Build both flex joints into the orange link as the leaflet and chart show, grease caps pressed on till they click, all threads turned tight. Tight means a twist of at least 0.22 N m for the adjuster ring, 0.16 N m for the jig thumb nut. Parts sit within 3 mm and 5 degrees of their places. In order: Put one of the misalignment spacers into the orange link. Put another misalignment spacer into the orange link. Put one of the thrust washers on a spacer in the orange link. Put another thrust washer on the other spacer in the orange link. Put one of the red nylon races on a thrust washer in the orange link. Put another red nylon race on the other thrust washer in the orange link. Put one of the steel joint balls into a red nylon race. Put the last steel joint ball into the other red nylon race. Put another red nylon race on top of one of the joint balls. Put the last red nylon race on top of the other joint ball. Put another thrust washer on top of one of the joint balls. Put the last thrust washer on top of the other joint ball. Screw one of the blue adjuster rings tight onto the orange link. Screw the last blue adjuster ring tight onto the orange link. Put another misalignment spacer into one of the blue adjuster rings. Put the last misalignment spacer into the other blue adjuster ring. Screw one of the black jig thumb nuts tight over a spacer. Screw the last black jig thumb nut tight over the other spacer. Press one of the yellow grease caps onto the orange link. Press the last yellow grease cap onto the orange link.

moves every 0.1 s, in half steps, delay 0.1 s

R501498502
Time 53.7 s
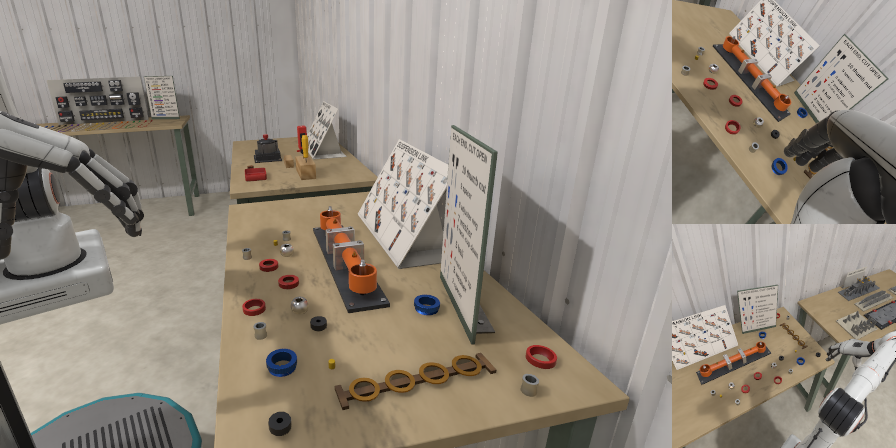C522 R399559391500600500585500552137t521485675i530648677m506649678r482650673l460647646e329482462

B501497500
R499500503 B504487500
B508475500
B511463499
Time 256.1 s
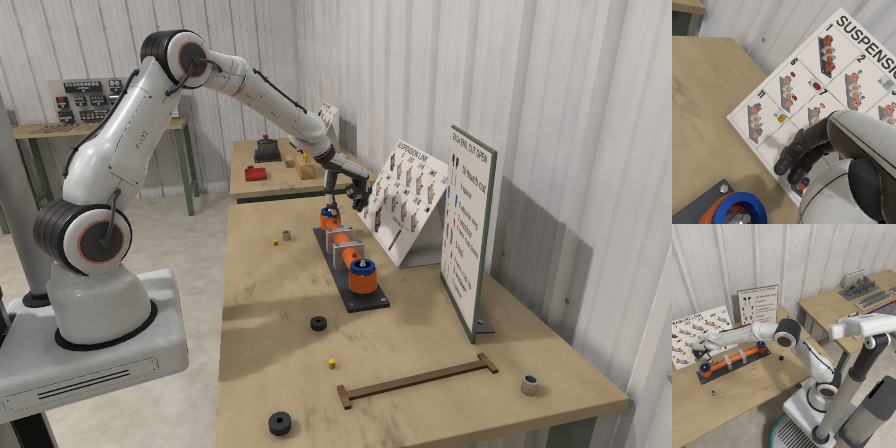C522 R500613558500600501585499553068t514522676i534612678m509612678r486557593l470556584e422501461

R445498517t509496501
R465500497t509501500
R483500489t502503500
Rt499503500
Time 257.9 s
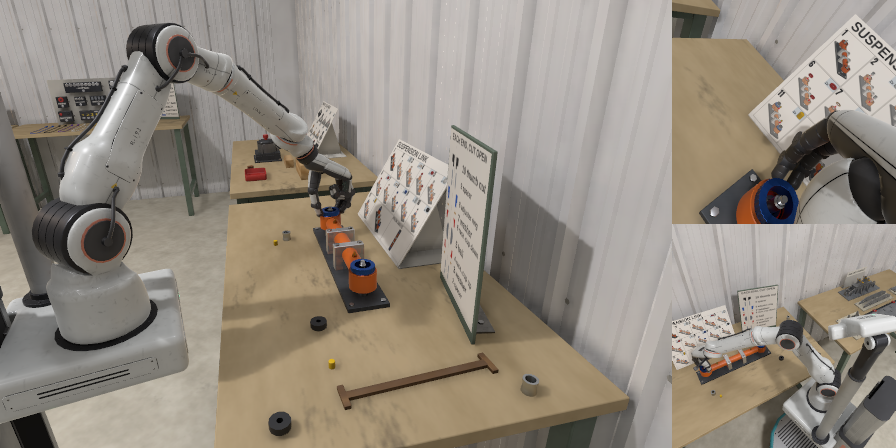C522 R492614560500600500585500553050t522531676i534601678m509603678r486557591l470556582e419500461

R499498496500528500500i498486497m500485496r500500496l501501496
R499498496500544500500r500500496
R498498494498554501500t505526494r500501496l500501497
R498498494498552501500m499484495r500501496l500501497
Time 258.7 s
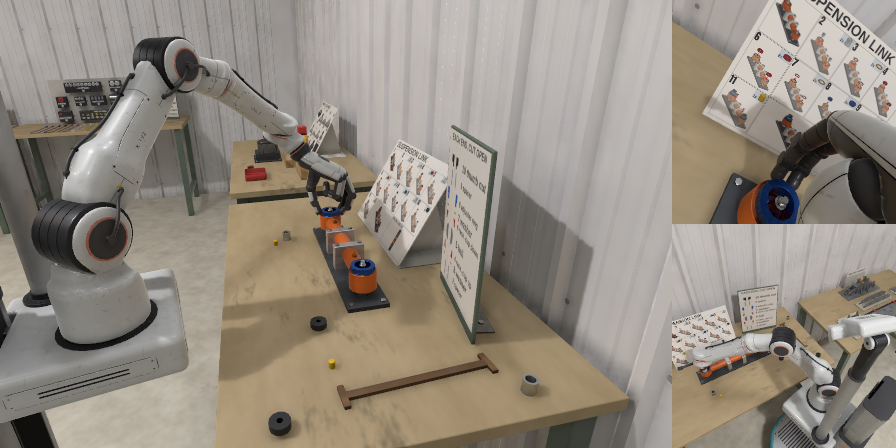C522 R492613561501600501600499502049t517532676i535600678m509603678r486558582l470558574e417506470

hold
hold
Rt508519496i498490498m499488496r500501499
Rt503507499i499497499m500496499
Rt500499500i500501500m500501500r500499500
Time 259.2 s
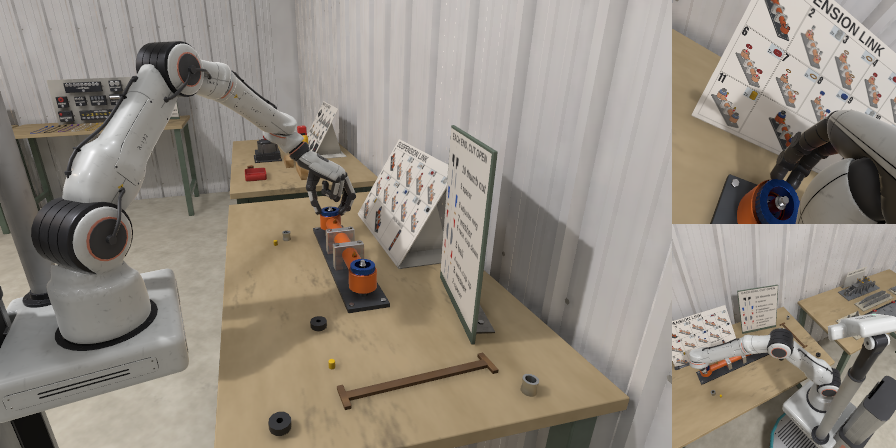C522 R492614561501600500600499497049t517532676i535600678m510603678r486560580l469559572e417507471

Rt500499500m500501500
Rt500498500i499501500m500502500
R499494496t500498500i499501500m500503500
R499480498t501495500i499506500m500506500r500500502l500499502
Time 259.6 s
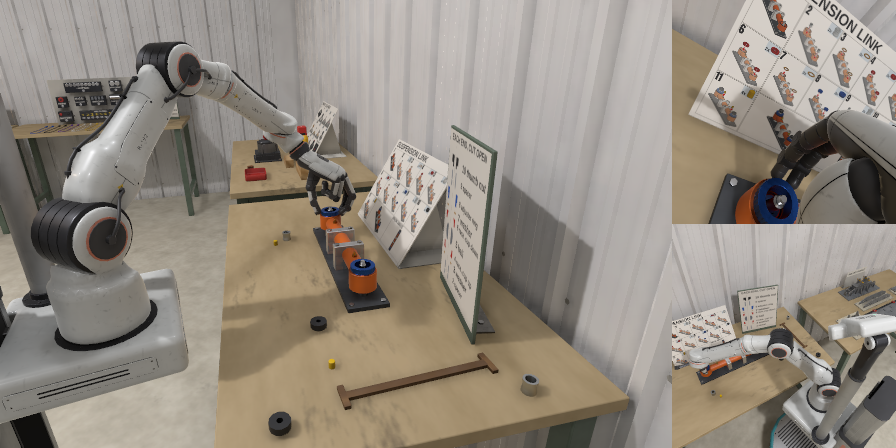C522 R492613560500600500600500496054t517529676i535603678m510605678r486559580l469559572e417507471

R497462499t502492500i499510499m500507499r500499506l500499504
R488452496t503494500i499508499m499504499r500499505l500499504
R474452492500498500500i499503500r500499508l501498507
R451468485500496500500t502499500l501499505
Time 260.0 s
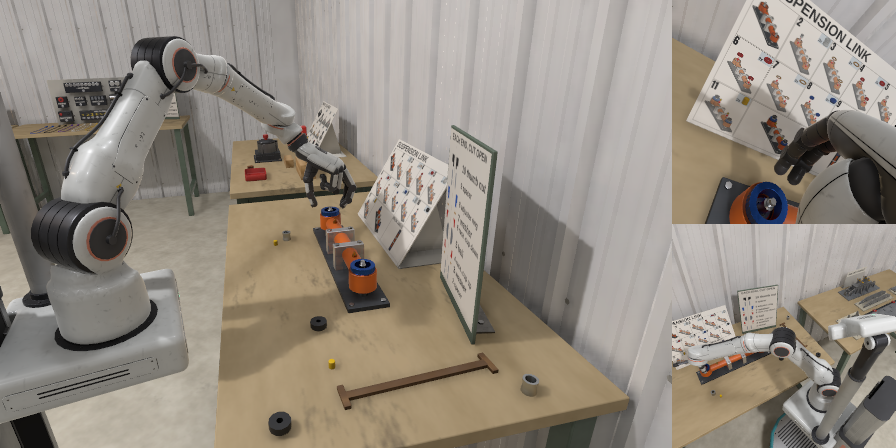C522 R489604559500600500600500496069t520522676i534613678m509612678r486557587l469557578e415503468

R427494479500496500500r500500506l500501504
R409518474498494501500i500499500r500500503l500500502
R399536471498494501500r500500503l500500502
R401550471501494502500
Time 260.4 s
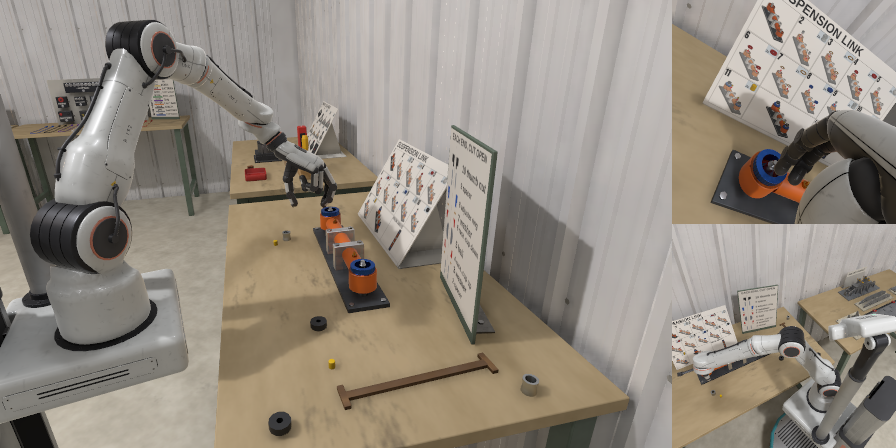C522 R473606555501600500600499500069t521522676i533612678m509612678r486557593l469557582e409498463

R412556473501496502500l501499501
R436544480499498503500l501499501
R460528488499498503500l501499501
R481512494499498503500
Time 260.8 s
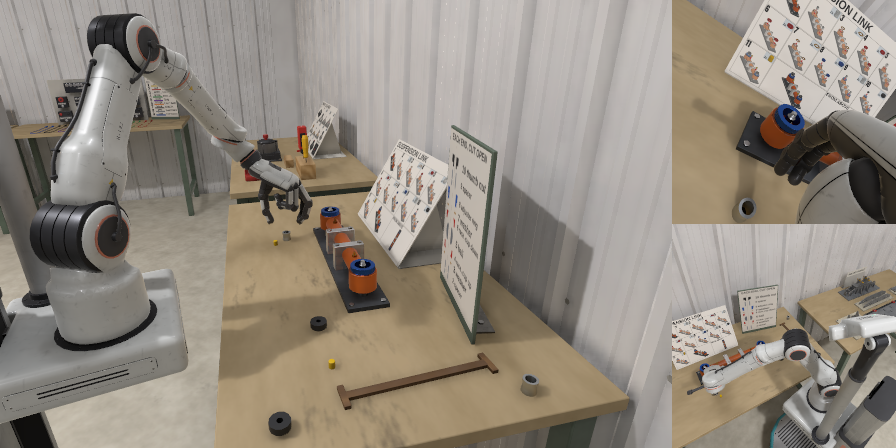C522 R456618551501600500600499503069t521522676i533612678m509612678r486557594l470556584e401495462

hold
hold
hold
hold
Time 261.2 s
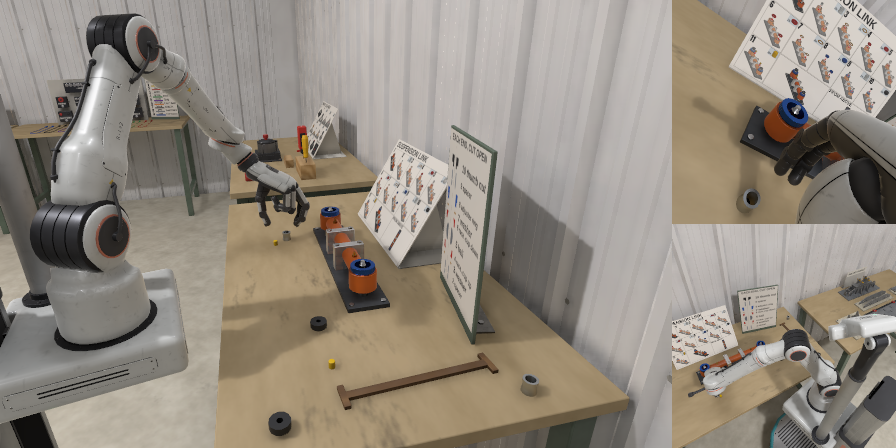C522 R455618551500600500600500503069t521522676i533612678m509612678r486557594l470555584e401495462

hold
R503504508t500505500i500495500m500495500
R504512518t500511500i500489500m500489500
R505522521t500511500i500488500m500489500
R505528520t500510500i500488500m500489500
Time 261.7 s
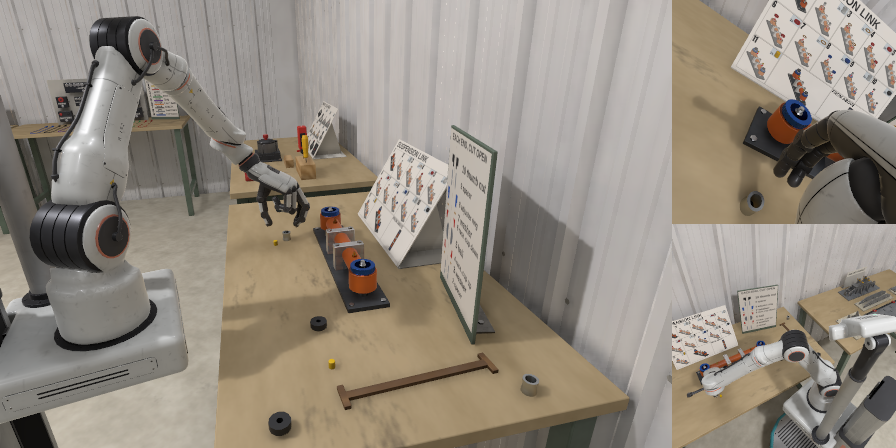C522 R455620553500600500600500503058t521527676i533606678m509606678r486557594l470555584e402497464

R503538509t500509500i500495500m500496500
R501542502t500502500i500495500m500496500
R499534498t500502500m500496500
R499518496i500499500m500499500
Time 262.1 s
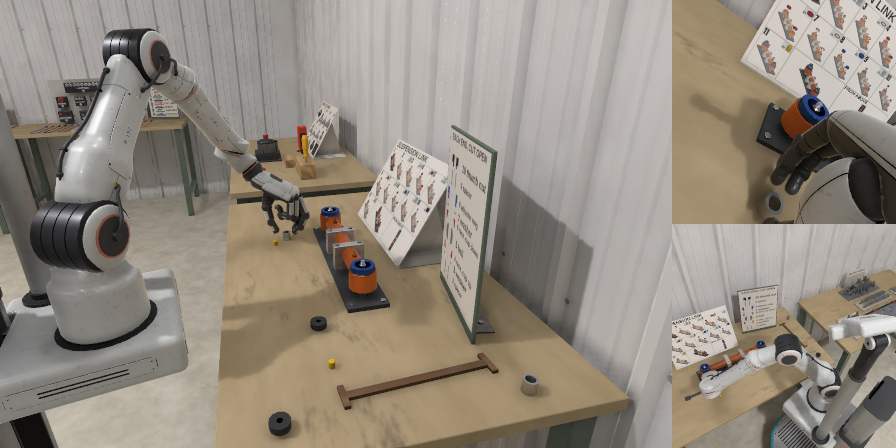C522 R456628556500600499600500503037t521538676i533595678m509597678r486557594l470555584e403502470

Rt501509498i500496499m500497499r500500497l500500498
R499500498t500502500i500499500m500499500r500500499l500500501
Rt501504499i500497499m500497499r500500499l500500499
Rt500497501i500501500m500500501r500500501l500500501
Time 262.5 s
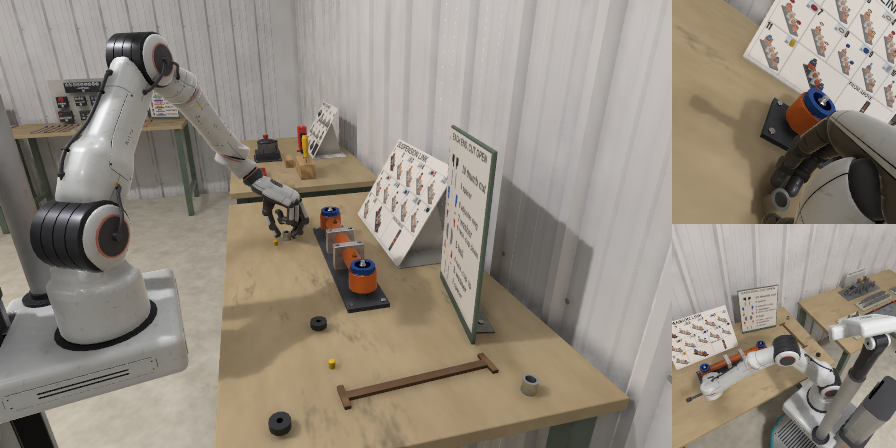C522 R456631556500600500600500503030t521542676i533592678m509593677r486557593l470555584e404503471

Rt500501500i500499500m500499500r499500500
Rt500501501i500498501m500497501r500500501
Rt500503501m500496501
Rt500503500i500496500m500496500
Rt500504500i500495500m500494500
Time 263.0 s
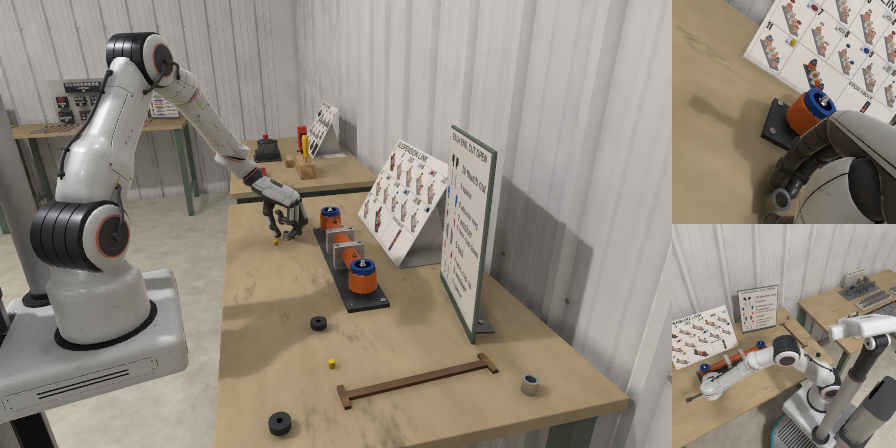C522 R456631556500600500600500503026t522543677i533590678m509590678r486557594l469555584e404503471

Rt500505500i500495500m500494500
Rt499500500i500495500m500495500
Rt500503499i500499499m500499499
Rt500508498i499498499m500498498r500501497l501500498
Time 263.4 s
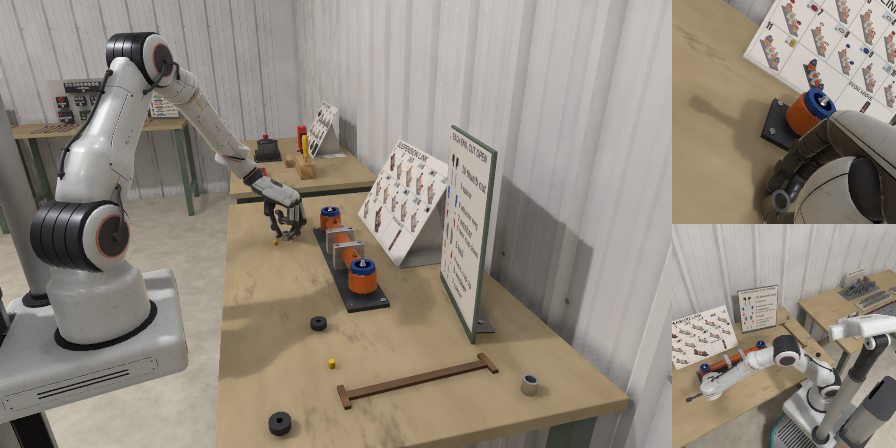C522 R456631556500600500600500503019t522545677i534585679m509585679r486557594l470555584e404502471

Rt501513496i499497498m500497497r500500496l501501496
Rt501511497m500495498r500500496
Rt501510497i499494498m500494498r500500496l501501496
Rr500500496l501501497
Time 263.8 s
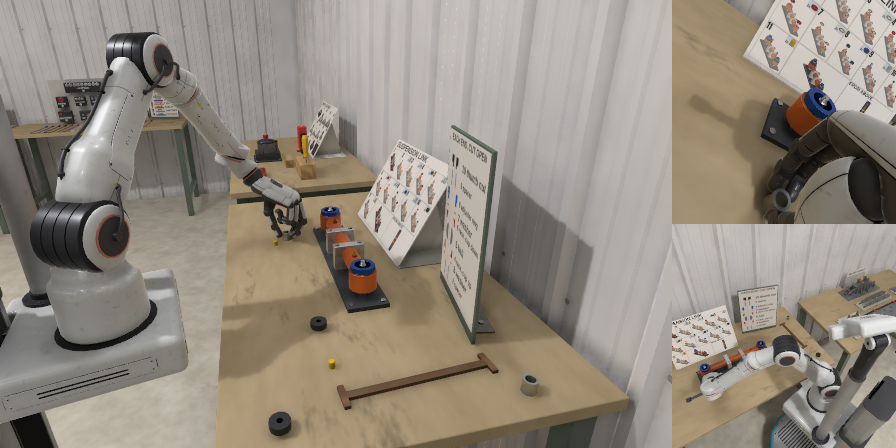C522 R456631556500600500600500503017t521547676i534586678m509585678r486557590l470556581e404503471

Rr499500496l501501497
Rr499501496l500501497
R501494496
R501474497t502510498r500501496l500501497
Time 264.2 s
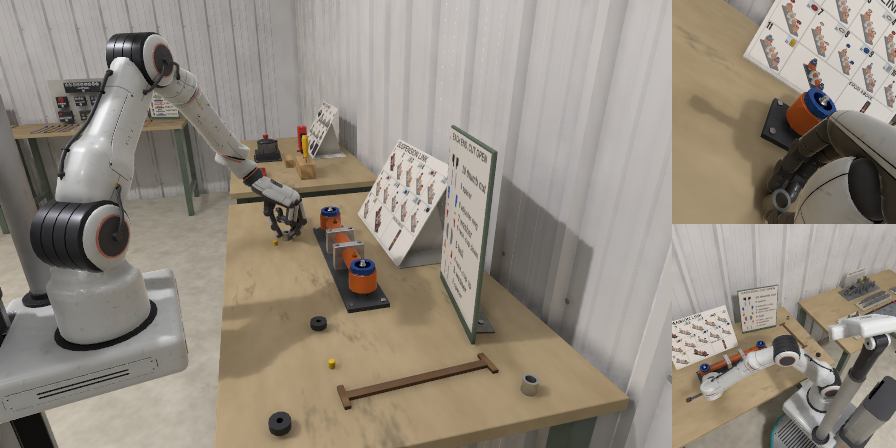C522 R456631556500600500600500503017t521547676i534585678m509585678r486558584l470558576e404502471

R504452499
R522434501r500501497l500501497
R544428504
R573426509r499502499
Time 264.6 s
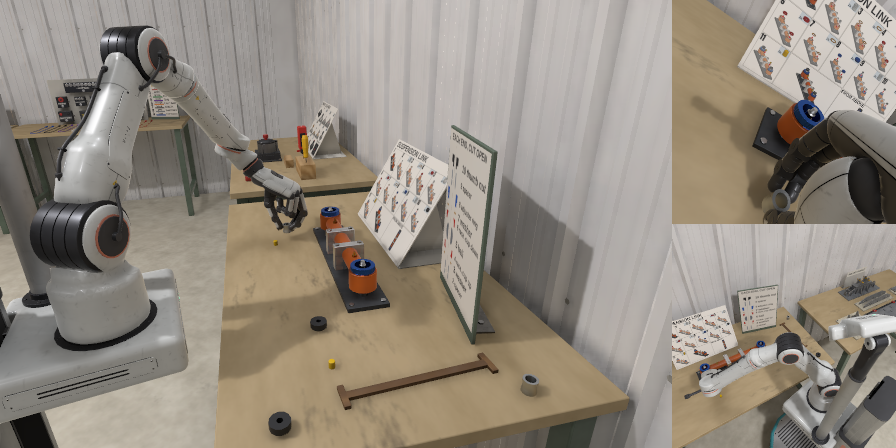C522 R460620556500600500600500503017t522547677i534585678m509585678r486559581l469559573e404499466

R597428511
R608432513r500502499
R606442512
R585468509
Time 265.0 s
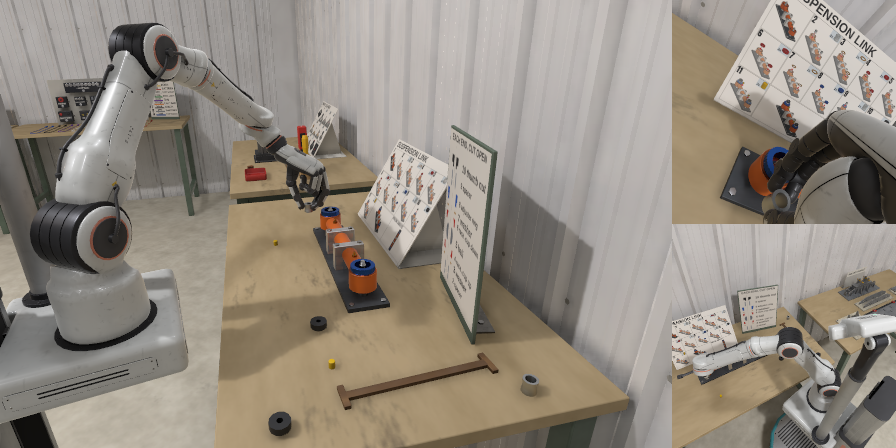C522 R478606559499600500600501503017t522547677i534585678m509585678r486560580l469559572e410500465

R559488505
R528500501
hold
hold
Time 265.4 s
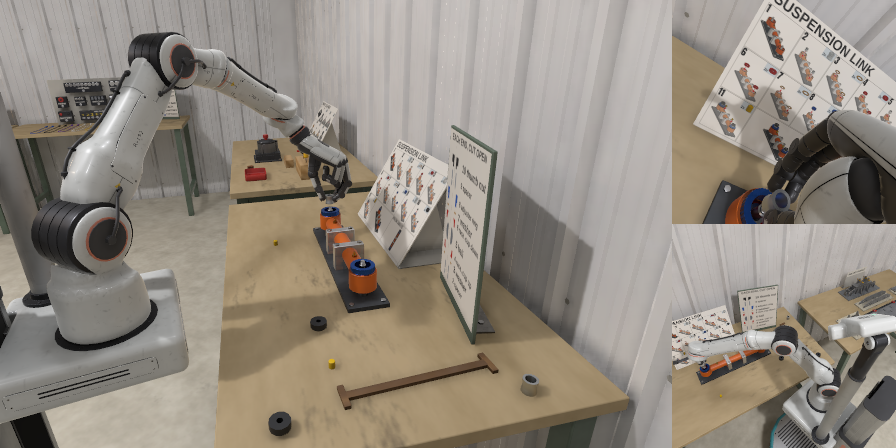C522 R492603560499600499600501503017t522547677i534585678m509585678r486561579l469559572e416503467

R497498497501500497500
R499498498
R499498498
R499502496
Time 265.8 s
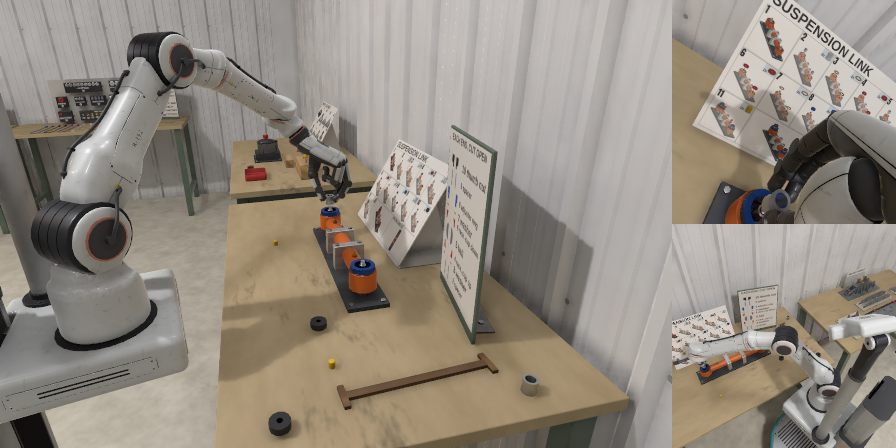C522 R492603560500600500600500503017t522547677i534585678m509585678r486561579l469559572e416503467

R499508496
R499514496
R499516496
R499516496
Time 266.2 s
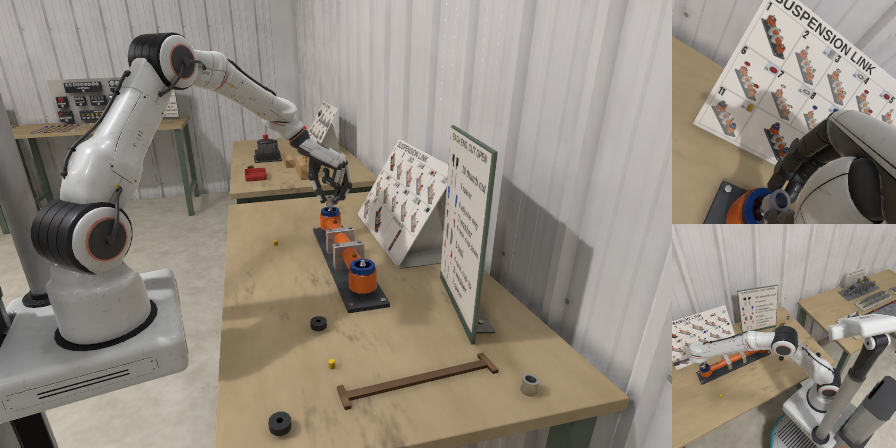C522 R492605560500600500600500503017t522547677i534585678m509585678r486561579l469559572e416504468

R499516496
R499512498
R499508498
hold
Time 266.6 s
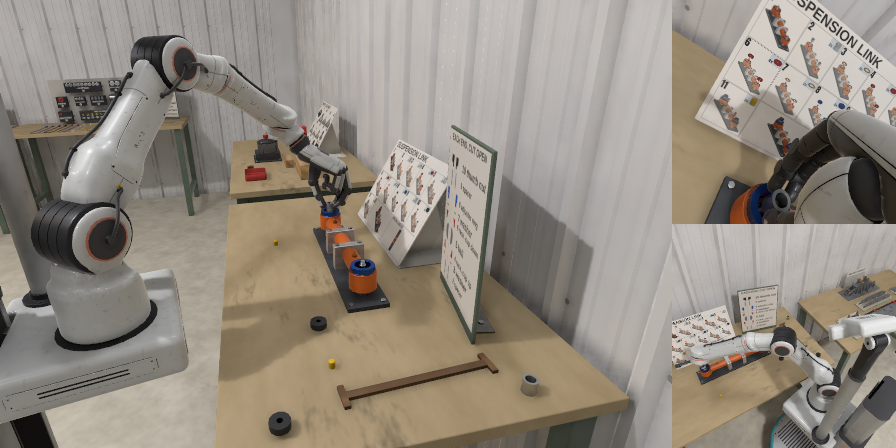C522 R492609560500600500600500503017t522547677i534585678m509585678r486561579l469559572e416505468

hold
hold
Rt501506499i500497500m500497499
Rt499500500i500499500m500499500
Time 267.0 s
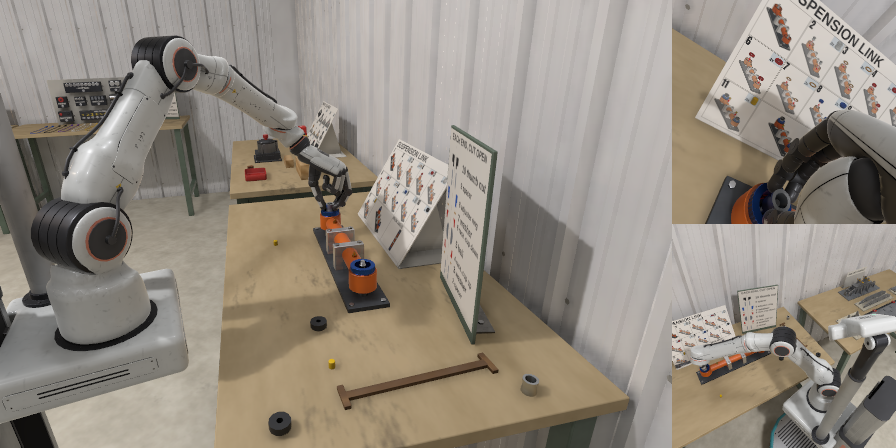C522 R492609560500600500600500503017t522547677i534585678m509585678r486561579l469559572e416505468

Rt500499500i500501500m500501500
Rt500498500i500502500m500502500
Rt500498500i500503500m500503500
R499496496t500497500i500503500m500503500
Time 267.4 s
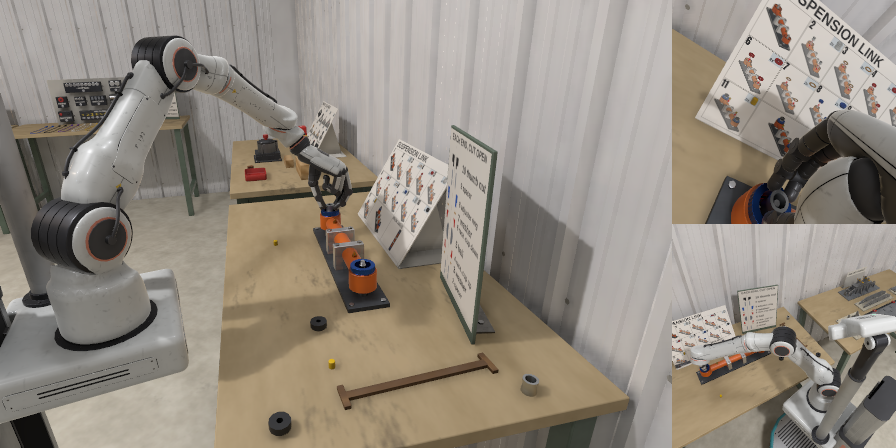C522 R492609560500600500600500503021t521545677i534587678m509586678r486561579l469559572e416505468

R497480492t500492500i500508500m500509500r500500504l501498504
R497464486t500490500i500511500m500512500r500498505l500498504
R496464463r500497510l501498508
R492476439l501498506
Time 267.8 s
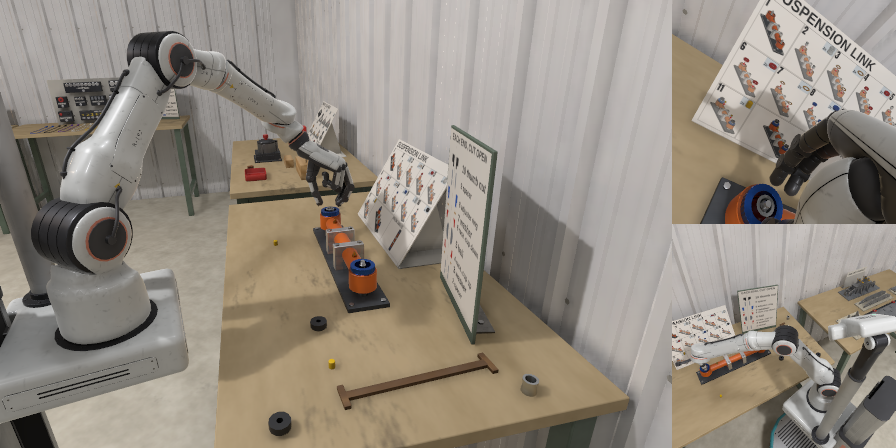C522 R491605558500600500600500503041t521535677i534597678m509598678r486559584l469557576e416503467

R488488411r499500505l500500504
R487496390i500501500r500500503l500500502
R487502377r500500503l500500503
R487502371
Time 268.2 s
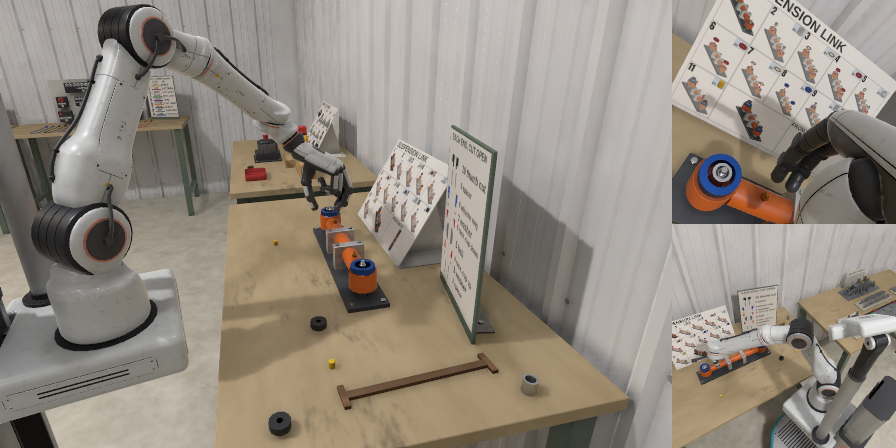C522 R489603538501600501600499503045t521533677i534600678m509600678r486558592l469556582e411493453

R489502370r500499502
R492502372
R497502370
R502502372l501499501
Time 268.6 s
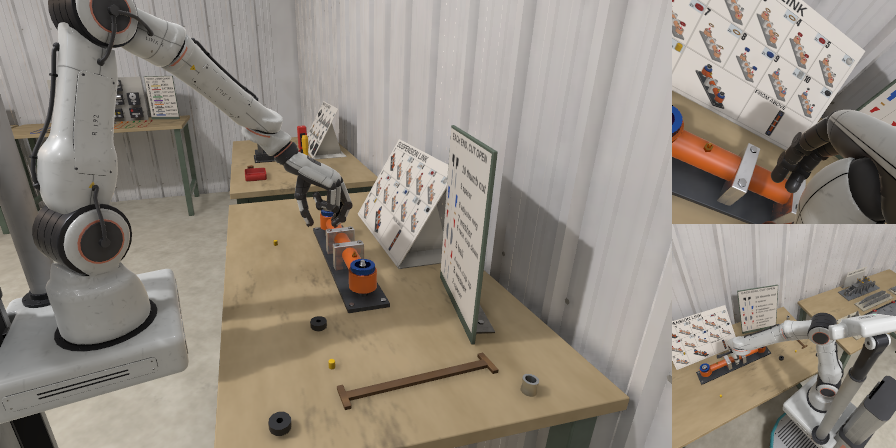C522 R487604510501600501600499504046t521533677i534600678m509600678r486557594l469556584e404484435

R507502373
R513502371
R520504375
R526504374498502501500
